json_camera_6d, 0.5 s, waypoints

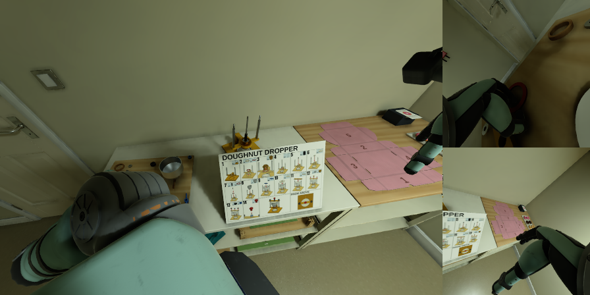R 307 6 226, 4 72 69, 79 -45 42, 81, tips 13 -10 103, 18 89 104, 3 90 105. L -533 246 719, 0 72 69, 100 5 -5, 10, tips 14 -23 90, 14 -56 91, 5 -36 62. Base. Head 52 41. Camera 655, -4 -73 -69
{"right": {"position": [0.307, 0.006, 0.226], "rotation": [-0.612, -0.524, 0.592, 0.790, -0.448, 0.420], "gripper": 0.081, "thumb": [0.013, -0.010, 0.103], "index": [0.018, 0.089, 0.104], "middle": [0.003, 0.090, 0.105]}, "left": {"position": [-0.533, 0.246, 0.719], "rotation": [0.069, -0.688, 0.722, 0.998, 0.051, -0.047], "gripper": 0.010, "thumb": [0.014, -0.023, 0.090], "index": [0.014, -0.056, 0.091], "middle": [0.005, -0.036, 0.062]}, "base": [0.000, 0.000, 0.000], "head": [0.910, 0.723]}

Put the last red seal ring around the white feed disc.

{"right": {"position": [0.306, 0.006, 0.226], "rotation": [-0.612, -0.524, 0.593, 0.789, -0.447, 0.421], "gripper": 0.081, "thumb": [0.013, -0.010, 0.103], "index": [0.018, 0.089, 0.104], "middle": [0.003, 0.090, 0.105]}, "left": {"position": [-0.532, 0.248, 0.720], "rotation": [0.069, -0.688, 0.723, 0.998, 0.050, -0.048], "gripper": 0.002, "thumb": [0.015, -0.027, 0.091], "index": [0.015, -0.047, 0.091], "middle": [0.005, -0.037, 0.062]}, "base": [0.000, 0.000, 0.000], "head": [0.910, 0.723]}
